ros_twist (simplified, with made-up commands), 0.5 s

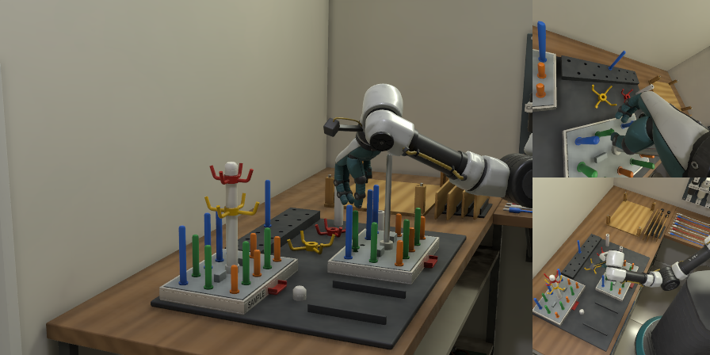R 510 -295 147, -7 2 -100, 26 -97 -4, 26, tips 15 26 124, 23 67 125, 6 68 125, -10 40 66, -21 39 60. Base. Camera 924 1208 541, -15 -96 -22, -99 16 0

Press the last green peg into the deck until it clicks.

twist: {linear: {x: 0.009, y: -0.021, z: -0.005}, angular: {x: 0.26, y: -0.02, z: 0.34}}
gripper: {position: 0.026}
thumb: {thumb_x: 0.000, thumb_y: 0.000, thumb_z: 0.000}
index: {index_x: 0.000, index_y: 0.000, index_z: 0.000}
middle: {middle_x: 0.000, middle_y: 0.000, middle_z: 0.000}
ring: {ring_x: 0.000, ring_y: 0.000, ring_z: 0.000}
little: {little_x: 0.000, little_y: 0.000, little_z: 0.000}
cmd_vel: {linear: {x: 0.000, y: 0.000}, angular: {z: 0.000}}
